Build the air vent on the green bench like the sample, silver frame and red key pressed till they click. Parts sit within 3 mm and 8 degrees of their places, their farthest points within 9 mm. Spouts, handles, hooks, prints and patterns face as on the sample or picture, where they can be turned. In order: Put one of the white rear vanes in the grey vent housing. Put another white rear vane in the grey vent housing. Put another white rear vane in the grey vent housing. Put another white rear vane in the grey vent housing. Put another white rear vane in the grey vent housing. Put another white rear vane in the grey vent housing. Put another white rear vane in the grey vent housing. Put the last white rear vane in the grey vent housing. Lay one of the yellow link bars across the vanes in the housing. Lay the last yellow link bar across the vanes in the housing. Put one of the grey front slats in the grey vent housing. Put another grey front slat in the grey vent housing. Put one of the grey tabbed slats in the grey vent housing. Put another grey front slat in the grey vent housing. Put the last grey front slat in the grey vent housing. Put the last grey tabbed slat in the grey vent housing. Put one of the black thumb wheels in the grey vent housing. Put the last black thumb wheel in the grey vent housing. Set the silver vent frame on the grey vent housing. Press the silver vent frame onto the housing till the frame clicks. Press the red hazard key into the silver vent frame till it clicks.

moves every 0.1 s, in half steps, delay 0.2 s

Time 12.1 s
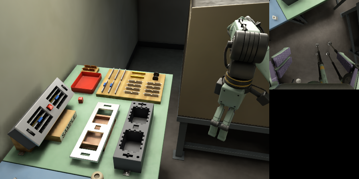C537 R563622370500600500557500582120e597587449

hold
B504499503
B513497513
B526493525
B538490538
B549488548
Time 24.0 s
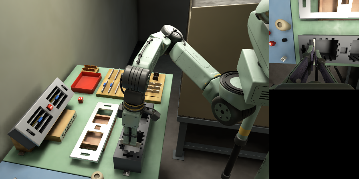C537 R493654382490599495519507598002e531602469

hold
R500506500
R500514500
R500520500
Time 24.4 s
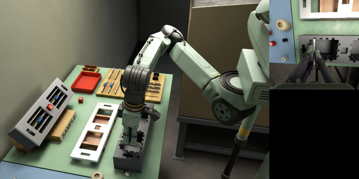C537 R493654382490599495519507598002e531603469

R500524500
R502522499
R504520498
R502520499498500496500
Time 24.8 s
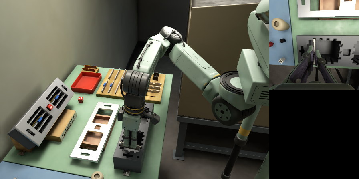C537 R493659381490599495519507598002e530605470

R500522500498500492500
R498528501498498487500
R498530501498500487500
R498528501498500492500
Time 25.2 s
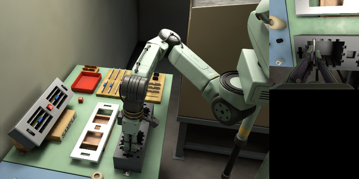C537 R493663382495600494519507598002e529608470

R500520500e497506499
R500512500e501500502
R500506500e504496503
R500504500e501502502
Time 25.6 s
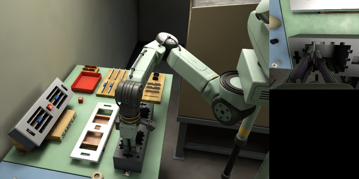C537 R493668382498600493519507598002e528610470

Re500502500
hold
hold
R500500500500500500510
R500500500500500500503
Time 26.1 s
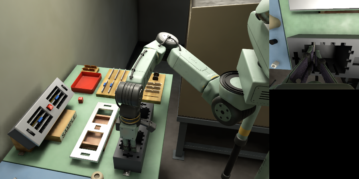C537 R493668382498600493519507598002e528611470

R500498500
R499488498
R499474498
R500454500
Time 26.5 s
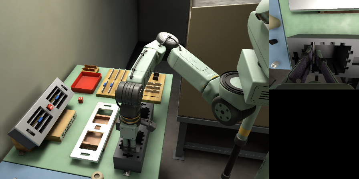C537 R493668382498600493519507598008e528610470

R501442502
R505452520
R509468542500500500506e537492526
R517484572e562506545
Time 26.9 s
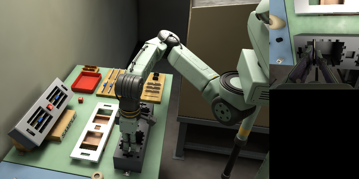C537 R494657383498600493519507598008e530607470

R524492595502500499500e578518555
R528498607504500498500e588526557
R527500609504500498500e590530552
R528502607504500498500e591530545
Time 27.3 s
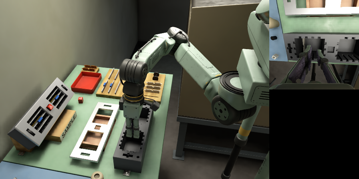C537 R497655398498600493519507598014e546610481

R527502609504500498500e596524537
R529500610504500498500e611496526
R529500610504500500500e613488516
R528500611506500499500e610476506
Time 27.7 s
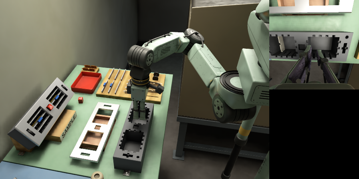C537 R504655424499600495519505598014e567614489

R527500609e597490502
R528500611504500498500e589500499
R529500608504500498500e583492493
R527504609e575492490
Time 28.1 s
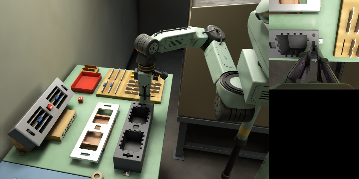C537 R510655447499600497519503598014e588613490

R525508606504500500500e561508492
R522524591e550526498
R519538575e535528499
R511540546e521526501
